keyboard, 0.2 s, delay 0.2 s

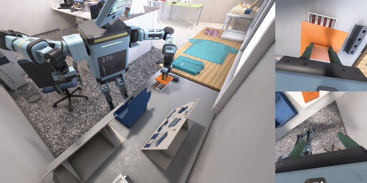R -409 513 562, 0 100 0, -82 0 -57, 110. L 250 718 925, 0 100 0, 67 0 74, 49. Base. Camera 860, 0 70 72, 100 1 0

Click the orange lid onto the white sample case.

L> x10 B 1 -8 0.7
